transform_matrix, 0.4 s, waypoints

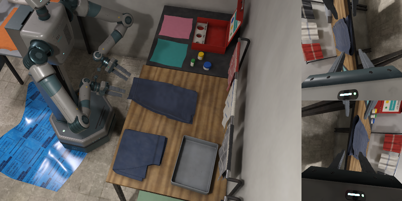R 476 -74 832, 87 20 -44, 45 0 89, 57. L 474 78 830, 88 -21 -44, -45 0 -90, 56. Base. Camera 954 -1094 2436, -14 53 -84, 97 22 -2
right matrix: -0.182 0.450 0.874 0.476 0.979 -0.001 0.204 -0.074 0.093 0.893 -0.441 0.832; gripper: 0.057
left matrix: -0.186 -0.446 0.876 0.474 -0.979 0.002 -0.206 0.078 0.090 -0.895 -0.437 0.830; gripper: 0.056
base: 0.000 0.000 0.000

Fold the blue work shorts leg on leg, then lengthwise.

right matrix: -0.198 0.373 0.906 0.474 0.977 0.001 0.213 -0.072 0.079 0.928 -0.365 0.823
left matrix: -0.190 -0.379 0.906 0.476 -0.979 0.001 -0.205 0.078 0.077 -0.925 -0.371 0.822
base: 0.001 0.000 0.000
